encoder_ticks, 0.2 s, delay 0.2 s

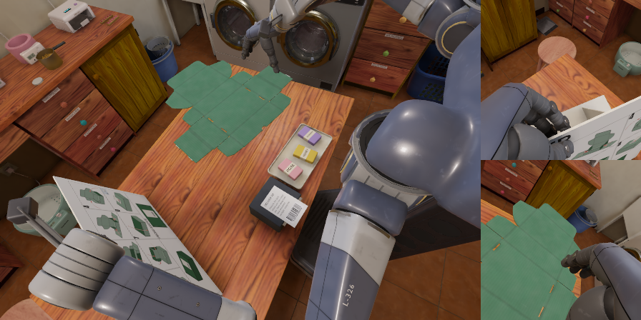R joints 15 93 -75 97 58 -98 76, 493 2 1101, 0 0 -100, 100 0 0, 96, tips 15 -12 123, 21 106 124, 4 106 125, -13 107 122, -28 104 102. L joints 98 81 -64 84 70 -78 74, 425 609 1099, 49 -33 -81, -20 -94 27, 0, tips 15 -41 123, 23 -53 124, 3 -51 125, -12 -50 122, -27 -51 109. Torso joints 601. Base. Camera 121 453 1550, 39 -31 -87, -75 -65 -10
2218,3112,1199,3155,2713,933,2913,96,15,-12,123,21,106,124,4,106,125,-13,107,122,-28,104,102,3161,2964,1317,3004,2840,1158,2886,0,15,-41,123,23,-53,124,3,-51,125,-12,-50,122,-27,-51,109,601,0,0,2048

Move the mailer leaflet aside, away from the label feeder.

2218,3113,1200,3155,2714,933,2912,96,15,-12,123,21,106,124,4,106,125,-13,107,122,-28,104,102,3101,2974,1336,2798,2920,1142,2774,0,17,-69,108,20,-38,117,5,-41,119,-12,-47,121,-27,-51,109,600,0,0,2048
